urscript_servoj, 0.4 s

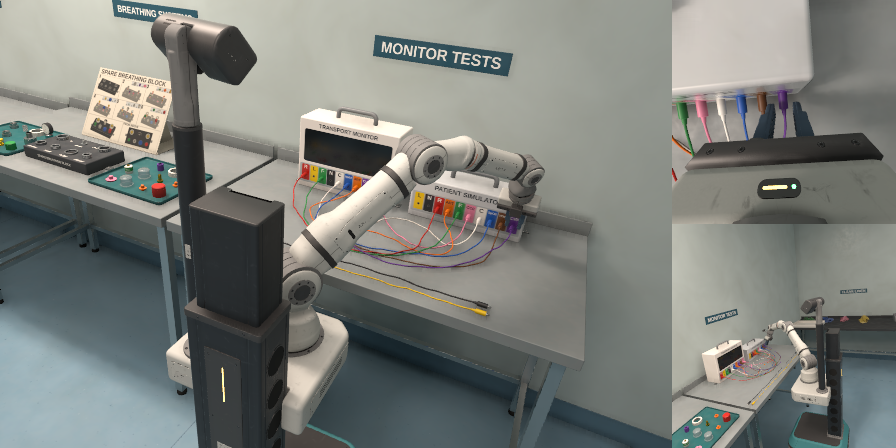R joints 39 45 62 18 54 -45, 679 -431 899, 42 -2 -91, -5 -100 0, 25. Torso joints 351. Base. Camera -748 -417 1557, 82 32 -47, 40 -91 7
servoj([0.6821, 0.7935, 1.0755, 0.3138, 0.9398, -0.7769])
rq_move(198)
set_torso([0.351])
set_base([0.000, 0.000, 0.0000])

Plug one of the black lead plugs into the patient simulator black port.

servoj([0.7059, 0.6060, 1.3401, 0.2251, 0.8119, -0.5299])
set_base([0.000, 0.000, 0.0001])
